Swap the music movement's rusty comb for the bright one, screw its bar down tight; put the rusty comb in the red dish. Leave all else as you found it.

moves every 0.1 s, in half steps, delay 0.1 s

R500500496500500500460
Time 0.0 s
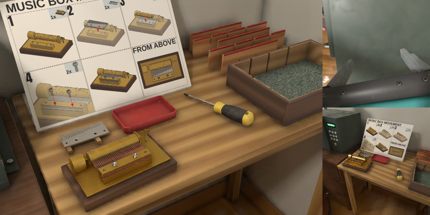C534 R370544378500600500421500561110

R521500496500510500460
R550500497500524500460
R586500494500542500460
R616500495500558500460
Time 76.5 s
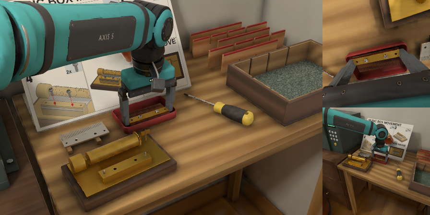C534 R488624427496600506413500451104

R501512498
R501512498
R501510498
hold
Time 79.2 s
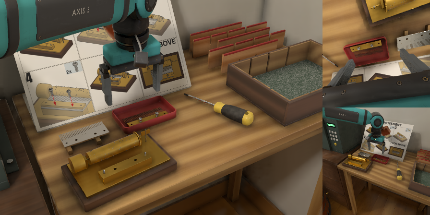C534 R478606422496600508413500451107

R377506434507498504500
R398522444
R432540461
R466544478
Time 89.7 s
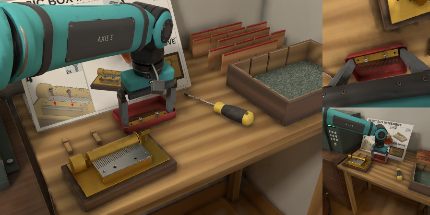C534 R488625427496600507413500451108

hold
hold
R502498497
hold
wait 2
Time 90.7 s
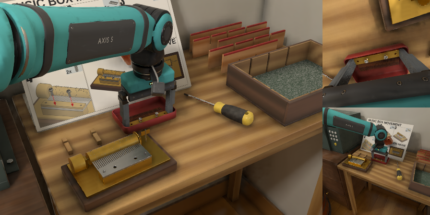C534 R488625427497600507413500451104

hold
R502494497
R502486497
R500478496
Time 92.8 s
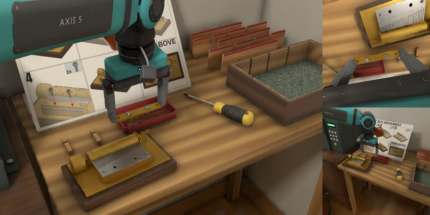C534 R483605403497600507414501448104

R478502370499496502500
R480508390500496500500
R486514416
R493514448
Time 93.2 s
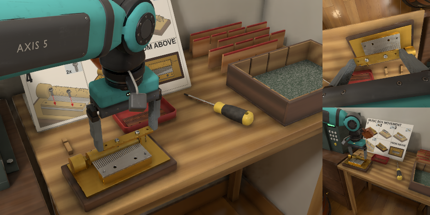C534 R480606383496600507416501446104

hold
hold
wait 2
R499502497
R499506497
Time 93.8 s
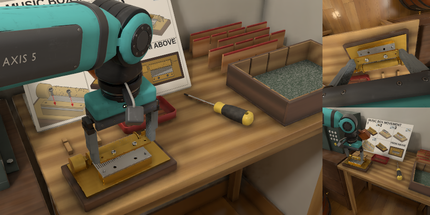C534 R479607379496600507416500446104

R499512497500498500500
R501514498
R501516498
R501514498
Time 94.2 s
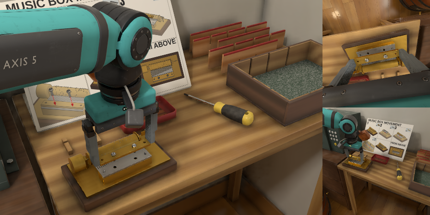C534 R479609379496600506416500445104

R501514498
R502514497
R502514497
R502514497
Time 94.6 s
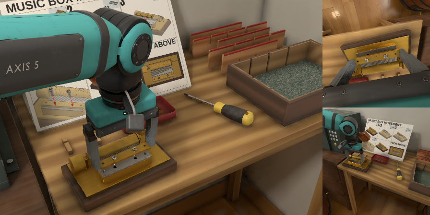C534 R479611379496600506416500445104

R501514498
R501516498
R499516497
R499514497
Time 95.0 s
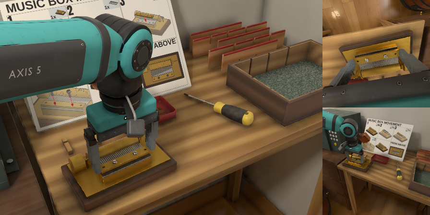C534 R479613379496600506416500445104

R500512496
hold
hold
R501500498
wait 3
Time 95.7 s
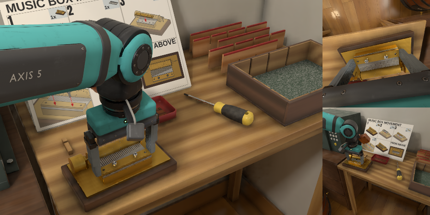C534 R479615379496600506416500445104

hold
hold
R502500497500500500514
R502500497500500500504
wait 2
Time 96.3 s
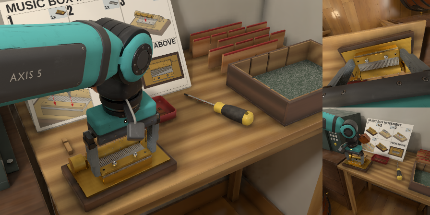C534 R479615379496600506416500445108

R499498497500498500500
R498480496500490500500
R496466495501476498500
R497466494502450497500
R495478493500426496500
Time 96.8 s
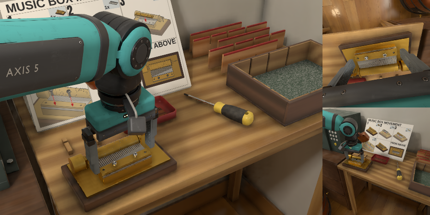C534 R479611379496600506421501439108

R493490492500412493500
R492494491500406493460
R492494491500404493460
R492494491499404495460
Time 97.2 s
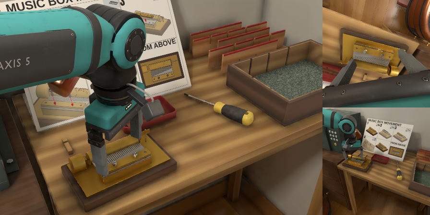C534 R477609378498600505459503409089

R492496491498404496460
R492498491498404496460
R492498491498404496473
R493502492498404496500
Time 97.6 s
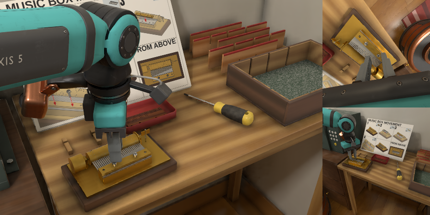C534 R476608376498600503513503401016

R495508493498406496500
R497514494497410498500
R499516495497422498500
R499516495498438499500
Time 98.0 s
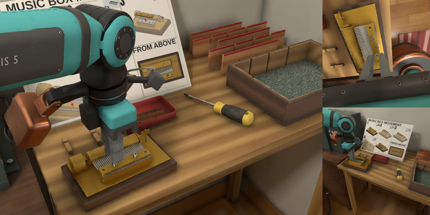C534 R475609376499600501562501421016

R499512497498462499500
hold
hold
hold
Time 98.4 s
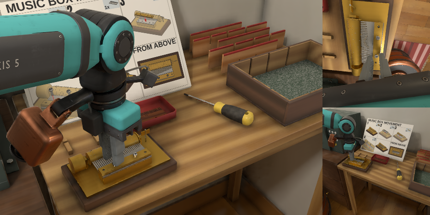C534 R475611376500600500577500437016

R502502497
R502512497
R502520497
R502520497
R502512497502508501485
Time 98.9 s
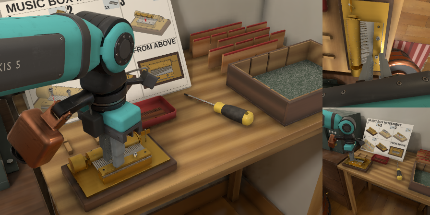C534 R475612375500600500577500437016

R502504497503546499500
R501502498500592500500
R502502497500626500500
R501502498500642500500
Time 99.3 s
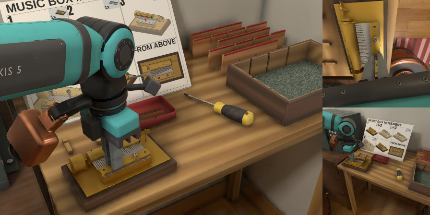C534 R475614375500600500563500422008

R502502497500646500500
R502502497502648501500
R502502497502646501500
R502502497503646499500
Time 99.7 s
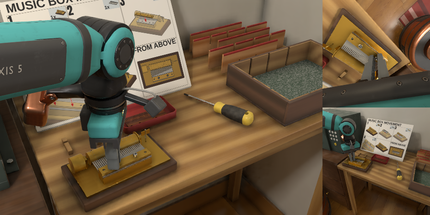C534 R475614375500600499497499400008

R502502497501646498500
R502502497501646498500
R502502497500646500500
R502502497500646500500
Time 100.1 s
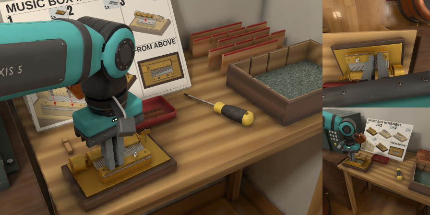C534 R475614375500600500418500443008

R502502497500648500500
R502502497500648500500
R502502497498648499500
R502502497498646499500
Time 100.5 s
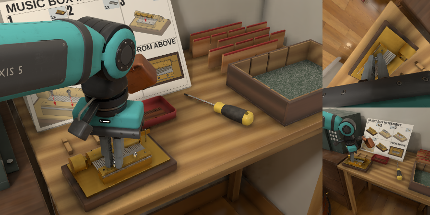C534 R475614375499600501403499523008

R502500497498646499500
R502500497498646499500
R502500497498646499500
R502500497498646499500
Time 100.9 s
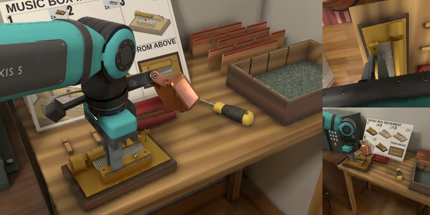C534 R475614375499600501443499582008

R502500497498646499500
R502500497498648499500
R502500497500648500500
R502500497500646500500
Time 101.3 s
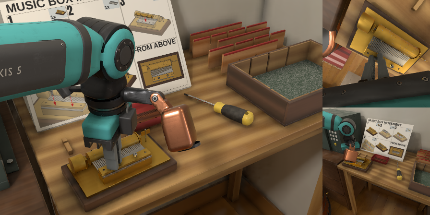C534 R475614375500600501533499594008

R502500497499646502500
R502500497499646502500
R502500497499646502500
R502500497499632502514
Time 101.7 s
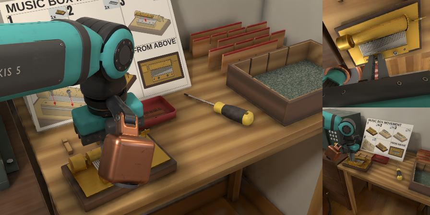C534 R475614375500600501588499548008

R502500497499554502507
R501500498500464500500
R501502498500392500500
R501502498500362500500
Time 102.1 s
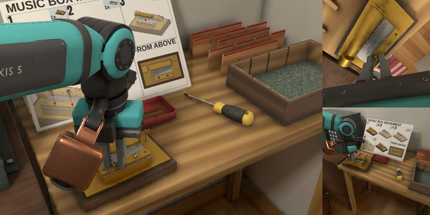C534 R475614375500600500600500496015

R499502497500354500500
R499500497500354500500
R499500497500354500500
R501500498501354498500
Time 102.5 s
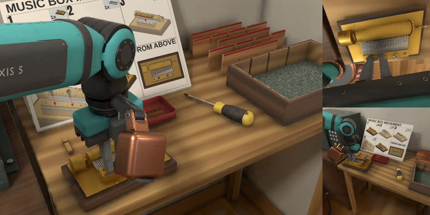C534 R475614375500600500572500569015

R501500498501354498500
R502500497501354498500
R502500497500354500500
R502502497500354500500
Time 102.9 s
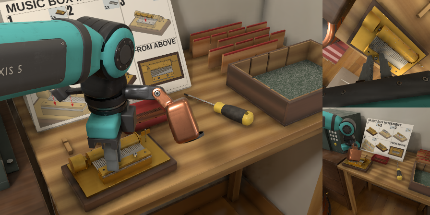C534 R475614376500600500498500600015

R501502498502354501500
R501502498502354501500
R502500497502354501500
R502500497502352501500
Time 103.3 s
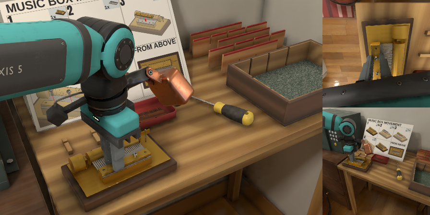C534 R475614376500600500425500566015

R502500497500352500500
R499500497500354500500
R499500497500354500500
R501500498502354501500
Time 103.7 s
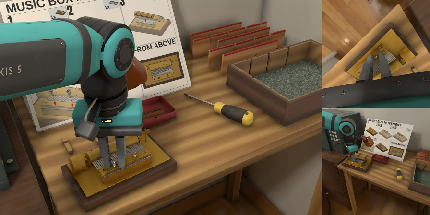C534 R475614375500600500400500498015

R502502497502354501500
R502502497499354502500
R502502497500354500500
R501500498500354500500
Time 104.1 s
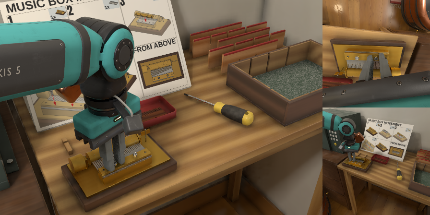C534 R475614375500600501442501418015

R501500498500354500500
R501500498498354499500
R501502498498354499500
R501502498498360499500
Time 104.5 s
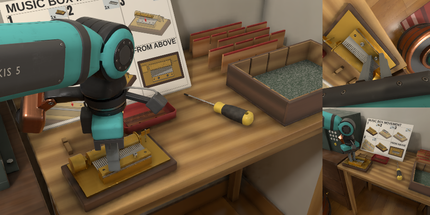C534 R475614375500600501522501402015

R502502497499400502500
R502500497499444502500
hold
R499500497
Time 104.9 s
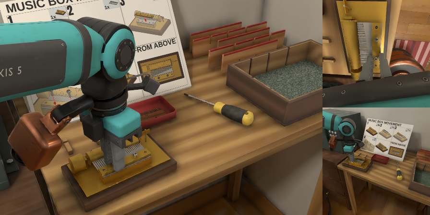C534 R475614375500600501575501434015

hold
hold
hold
R501502498500548500485
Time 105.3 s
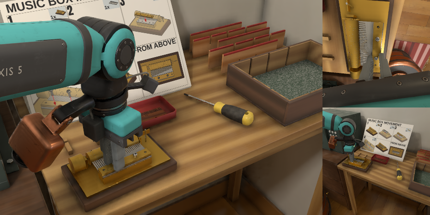C534 R475614375500600500577500436015

R501502498500594500500
R501502498500632500500
R501502498500642500500
R501502498500646500500
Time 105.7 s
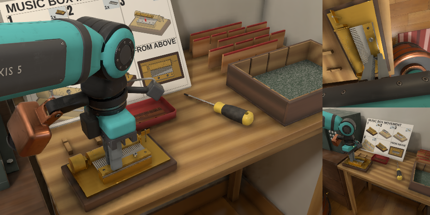C534 R475614375500600500554500416009

R501502498500646500500
R501502498502646501500
R501502498503646499500
R501502498503648499500
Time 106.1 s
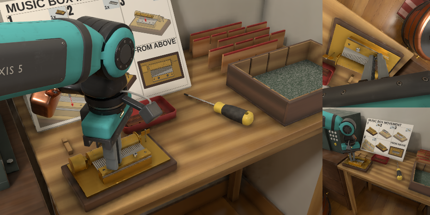C534 R475614375500600499465499406008

R501500498501648498500
R501500498500646500500
R501500498500646500500
R501500498500646500500
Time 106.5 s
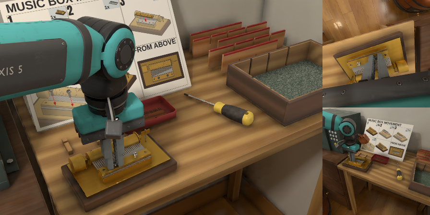C534 R475614376500600500407500463008

R501500498501646498500
R501500498501646498500
R501500498501646498500
R501500498500646500500
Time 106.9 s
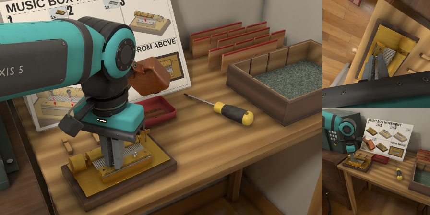C534 R475614376500600500410500544008

R501500498500646500500
R501500498500648500500
R501500498500648500500
R501500498500648500500
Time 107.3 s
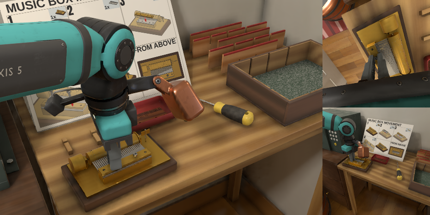C534 R475614375500600501462499593008

R501500498499646502500
R501500498499646502500
R501500498499646502500
R501500498499646502500
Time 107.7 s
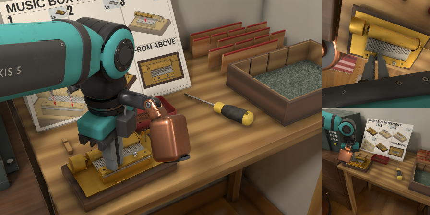C534 R475614375500600500553499585008

R500500500500646500500
R500500500500646500500
R500500500502632501514
R500500500502554501507
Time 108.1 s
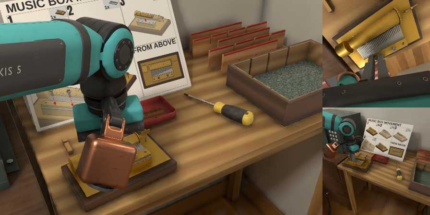C534 R475614375501600500598499518008

R501500498501464503500
R502500497499392502500
R502500497500362500500
R502502497500354500500
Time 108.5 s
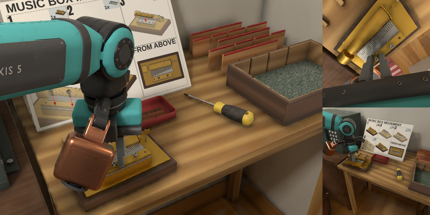C534 R475614376500600500599500513015

R499502497500354500500
R499502497500354500500
R501500498501354498500
R502500497503354499500
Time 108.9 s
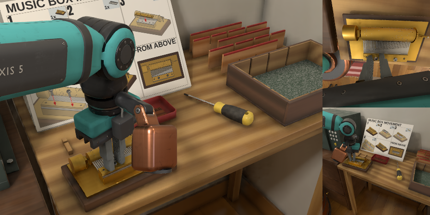C534 R475614376500600500566500575015

R502500497503354499500
R502502497500354500500
R501500498500352500500
R501500498500352500500
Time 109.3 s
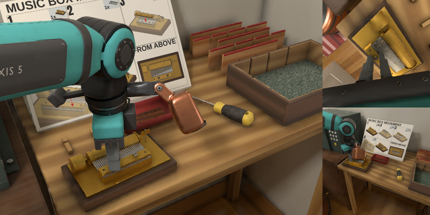C534 R475614376500600500489500599015

R501500498502354501500
R500500496502354501500
R500502496502354501500
R502502497502354501500
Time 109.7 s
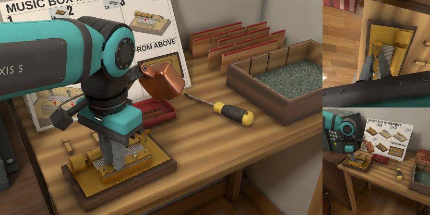C534 R475614376500600500413500549015

R501502498502354501500
R501500498500354500500
R501500498500354500500
R502500497500354500500
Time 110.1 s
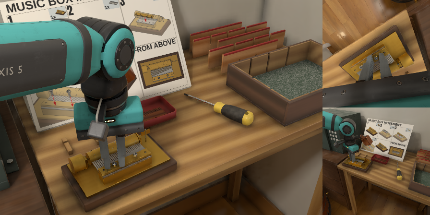C534 R475614376500600500405500469015

R502500497500354500500
R502502497500354500500
R501502498500354500500
R501502498499354502500
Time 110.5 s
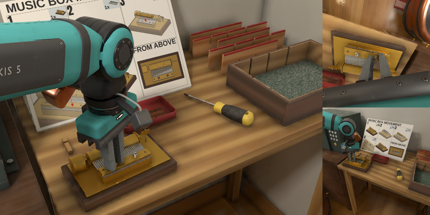C534 R475614376501600500459501409015

R501500498499354502500
R501500498499354502500
R501500498500360500500
R501502498500400500500
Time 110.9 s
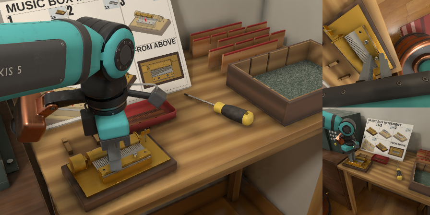C534 R475614376500600501540501408015

R500502496498444499500
hold
hold
R501500498500500500500
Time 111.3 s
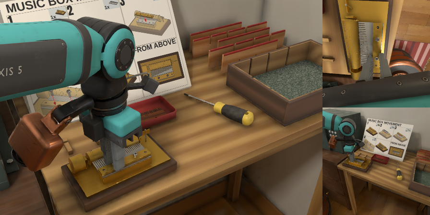C534 R475614376500600500576500435015

hold
R501500498500526500485
R501500498500570500500
R501500498500612500500
R502500497502636501500
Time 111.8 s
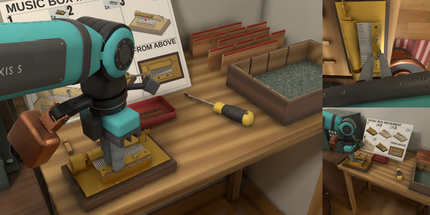C534 R475614376500600500567500426015

R502502497502644501500
R501502498502646501500
R501502498502646501500
R501502498501646498500
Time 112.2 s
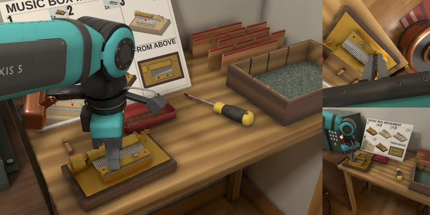C534 R475614376500600500494500400008

R501502498501646498500
R501502498501646498500
R501502498503646499500
R501500498503648499500
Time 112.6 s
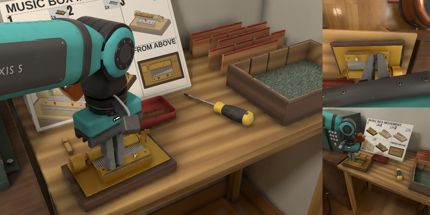C534 R475614375500600499422500437008

R501500498503648499500
R501500498500648500500
R501500498500646500500
R501500498500646500500
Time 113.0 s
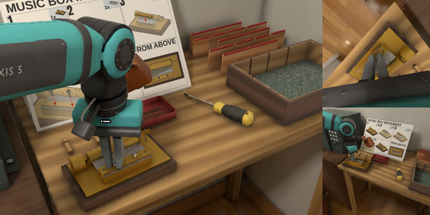C534 R475614375500600500401500516008

R501500498501646498500
R501500498500646500500
R501500498500646500500
R501500498500646500500
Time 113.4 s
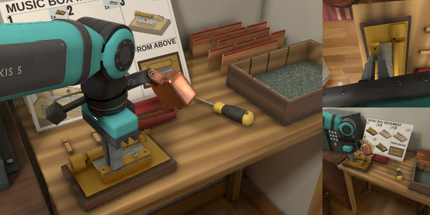C534 R475614376500600501445499584008

R501500498498646499500
R501500498498646499500
R501500498499646502500
R501500498499648502500
